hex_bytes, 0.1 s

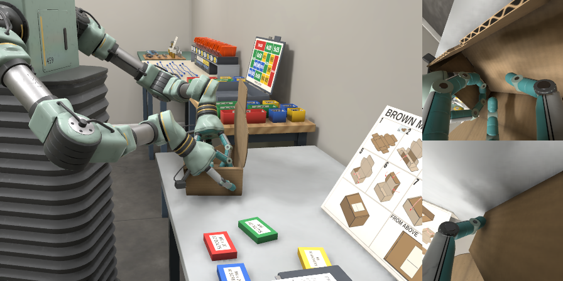R 59 446 1077, 73 67 11, -13 -2 99, 5, tips 0 -21 146, 4 0 139, -6 0 139. L 11 426 1150, 10 83 -55, -5 56 83, 48, tips 0 32 147, 27 -16 146, -28 -16 146. Base. Camera 478, 1 29 96, 100 -2 0

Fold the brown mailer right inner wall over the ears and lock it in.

7BC8047D57FD81E7E0EDD800800800800800800800800800800800800800800800A86800800800800800800800800800800800800
